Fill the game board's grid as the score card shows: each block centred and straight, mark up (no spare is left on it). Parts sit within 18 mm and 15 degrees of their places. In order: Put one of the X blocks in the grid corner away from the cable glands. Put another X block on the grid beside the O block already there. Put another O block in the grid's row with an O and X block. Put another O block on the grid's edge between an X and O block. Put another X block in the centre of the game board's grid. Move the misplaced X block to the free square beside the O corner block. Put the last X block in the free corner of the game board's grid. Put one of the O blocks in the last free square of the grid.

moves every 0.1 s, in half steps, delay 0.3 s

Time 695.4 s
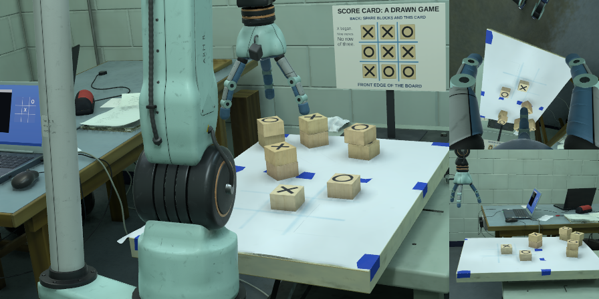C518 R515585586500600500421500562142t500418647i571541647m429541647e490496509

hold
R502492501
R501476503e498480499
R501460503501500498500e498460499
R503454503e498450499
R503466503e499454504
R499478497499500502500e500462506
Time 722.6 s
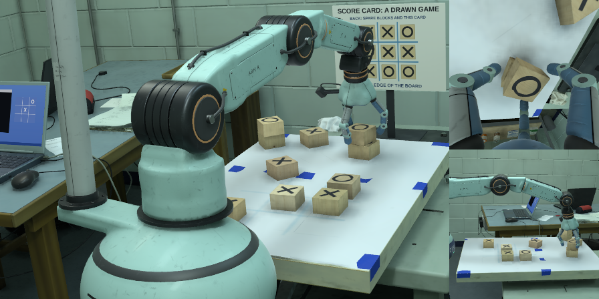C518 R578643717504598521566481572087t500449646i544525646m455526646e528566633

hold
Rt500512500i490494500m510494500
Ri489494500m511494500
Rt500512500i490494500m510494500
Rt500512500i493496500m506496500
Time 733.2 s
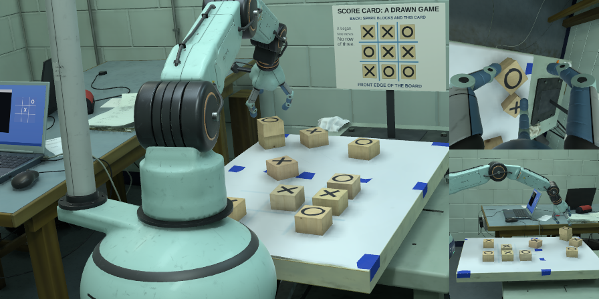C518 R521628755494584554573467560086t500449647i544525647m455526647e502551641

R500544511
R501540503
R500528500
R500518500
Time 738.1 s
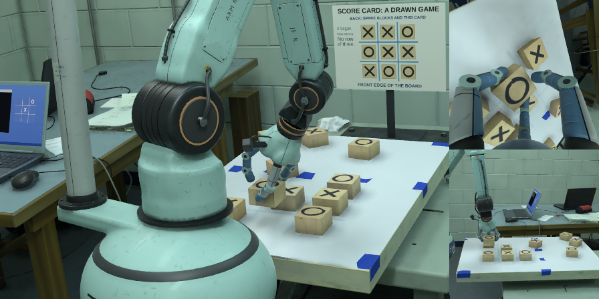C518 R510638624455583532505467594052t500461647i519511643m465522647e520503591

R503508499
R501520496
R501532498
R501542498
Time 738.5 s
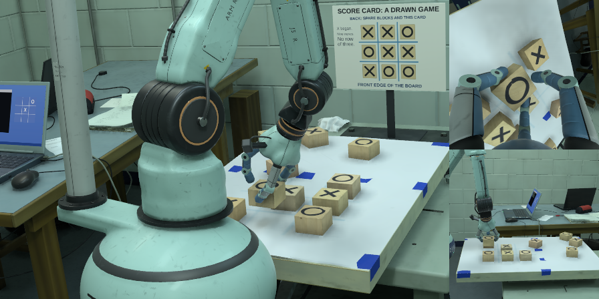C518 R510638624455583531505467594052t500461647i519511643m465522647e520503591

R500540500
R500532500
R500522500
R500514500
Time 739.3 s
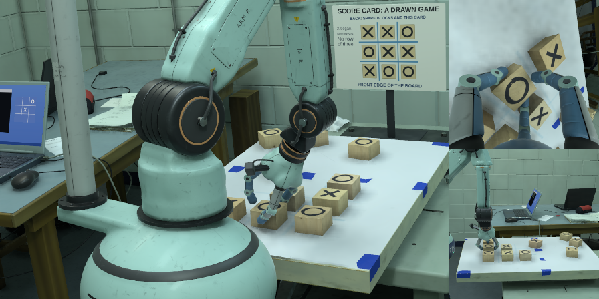C518 R510650624454583531505467594052t500461647i519511643m465522647e529513598

Rt500503499m503495499
Rt500499500i501501500m499500500
Rt500497500i503502500m497501500
R502500501500498500500t500495500i505503500m496502500
Rt500486500i520512503m488505500
R500500500t500489500i520512503m491504500
Rt500495500i516509502m497501500
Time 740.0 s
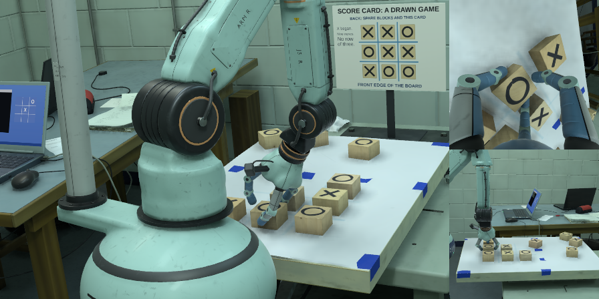C518 R510651624455583531505467594056t500459647i520512643m463524647e529513598

Rt500501500i508505501
Ri504502500m502498499
R500498500
R500486500m500499500
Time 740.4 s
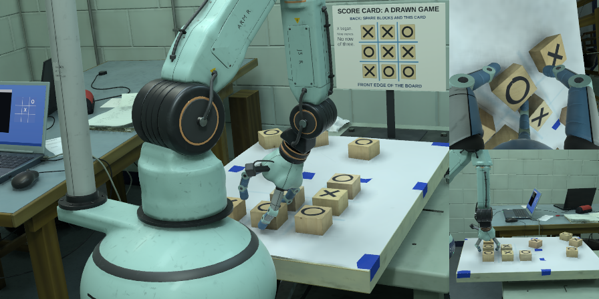C518 R510651624455584531504467594085t500447647i540523646m454527647e529513598

R500472500
R502452507499502497500
R505438521496502494500
R510448555492504488500
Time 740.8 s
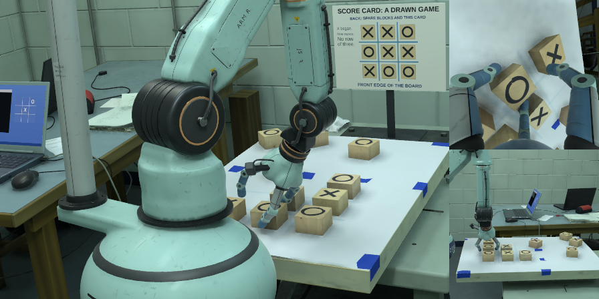C518 R510649624454583531504467594085t500449647i543525646m456525646e528512597

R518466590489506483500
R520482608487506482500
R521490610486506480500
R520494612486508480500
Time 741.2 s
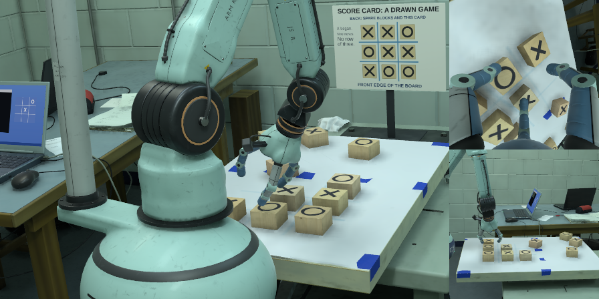C518 R511638629459587529504470595086t500449647i543525646m456525647e516502593

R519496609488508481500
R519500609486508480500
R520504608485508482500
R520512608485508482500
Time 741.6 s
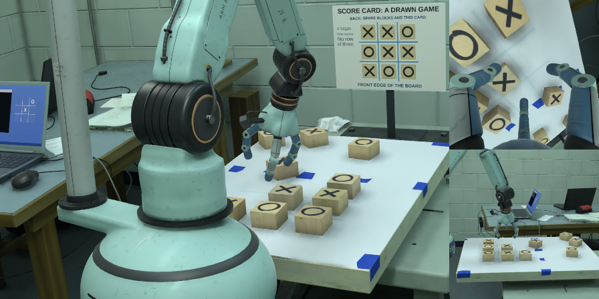C518 R516636652474594520505481598086t500449647i543525646m456525647e508503602

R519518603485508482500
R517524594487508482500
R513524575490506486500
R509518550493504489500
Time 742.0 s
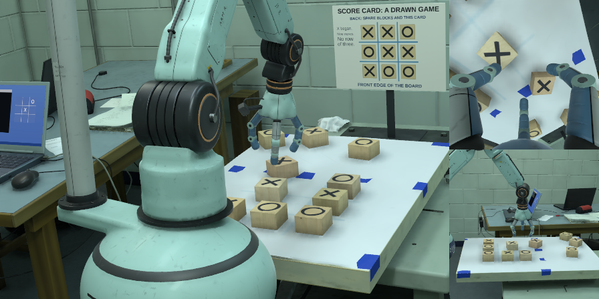C518 R521637676488599509508492599086t500449647i543525646m456525647e505513615

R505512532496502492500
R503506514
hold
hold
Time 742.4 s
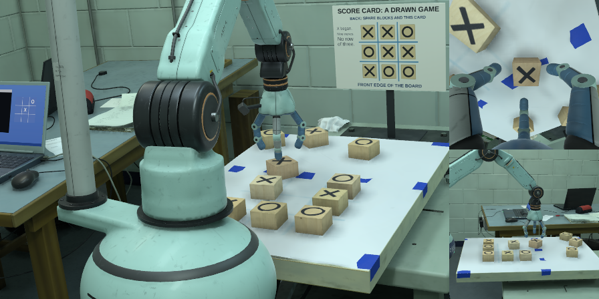C518 R525641693499600500512500599086t500449647i543525646m456525647e504526628

hold
R501510498
R503524499500502500500
R504538500
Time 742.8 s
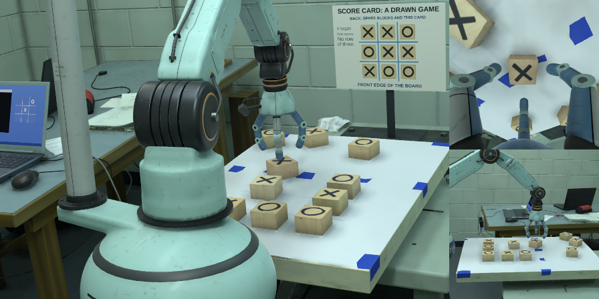C518 R525642694500600500512500599086t500449647i543525646m456525647e504527629

R502544501
R500538500
R500524500
R500510500
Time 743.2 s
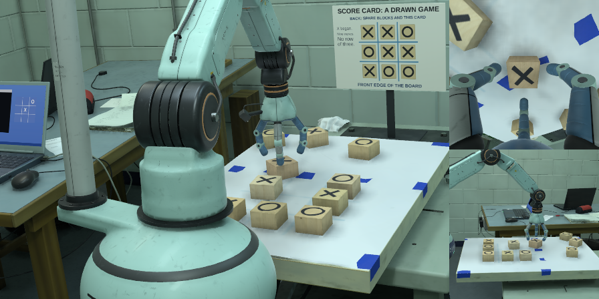C518 R526646694500600500513500599086t500449647i543525646m456525647e505530630

R500504500
R500500500
hold
Rt500506500i495497501m505497500
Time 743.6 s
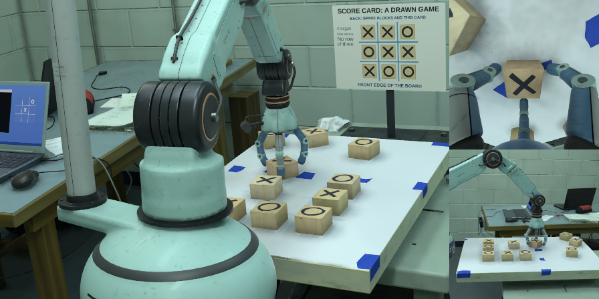C518 R526652694500600500513500599086t500449647i543525646m456525647e505534632

Rt500512500i489494501m510494500
Rt500512500i490494500m510494500
Rt500512500i489494500m511494500
Rt500500499i500500499m511494499
Rt500504498i494494498m504498498
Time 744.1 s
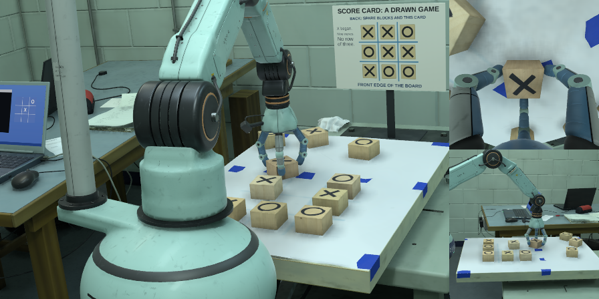C518 R526652694500600500513500599070t500457647i537521647m462522647e505534632

Rt500509497i488490496m506497497
Rt500514497i484488495m508496497
R500498500
R500488500i486488496
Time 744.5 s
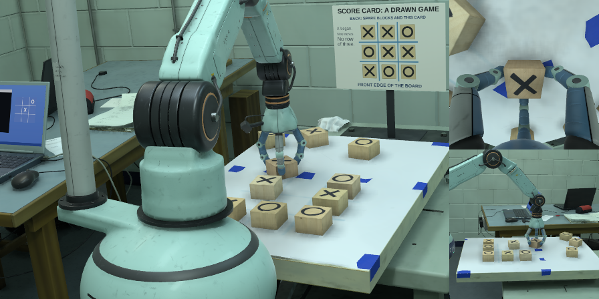C518 R526652694500600500513500599062t500459647i535522647m470517646e505534632

R500476500
R500458494499496502500i487487496
R500446483499490502500
R500450455500480500500
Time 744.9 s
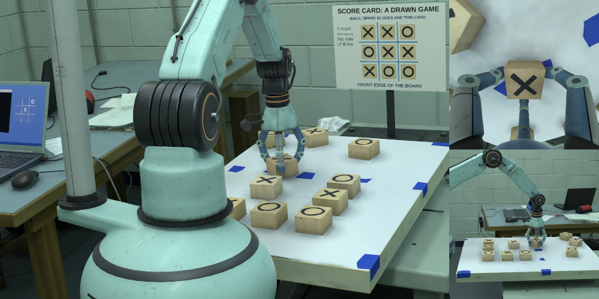C518 R526651694500600500513500599060t500460646i534522646m471517645e505533632

R499466427500470500500
R498476414500466500500
R499484410498466499500i488486496
R499492410498464499500
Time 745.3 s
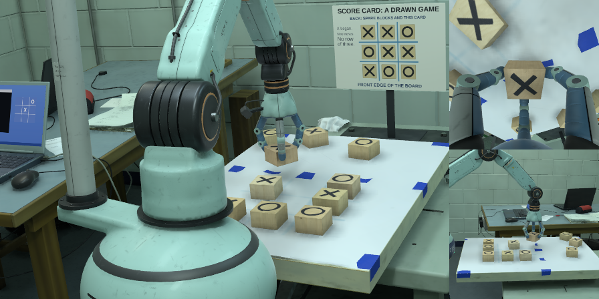C518 R526641687500600500501500600060t500460646i534522646m471517645e504524626

R498496412497466501500
R497498411497466501500
R500504415498468499500
R500508425498470499500
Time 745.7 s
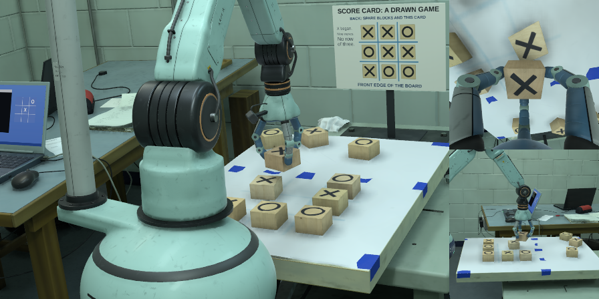C518 R525638667500600501474499597060t500460646i535521646m471517645e504512616

R498510442497476501500
R498510459499484502500i488486495m506497498
R501508475500490500500
R500504489
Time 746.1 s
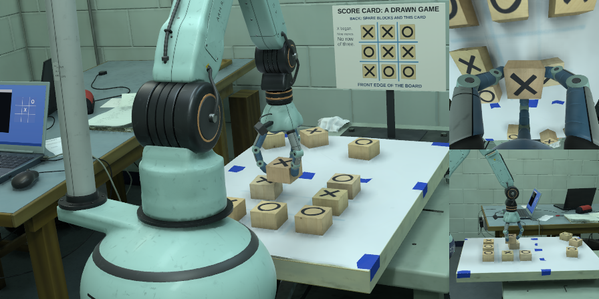C518 R525639650500600500452500588060t500460646i535521646m471517645e504506607

hold
R500500500i487486496m504496499
hold
hold
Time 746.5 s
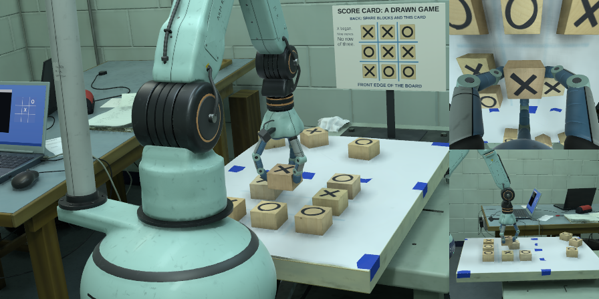C518 R525641645500600500447500585060t500460646i535521646m472517645e505505605

R503506497
R504514495
R503530497
R502542501
R500542500
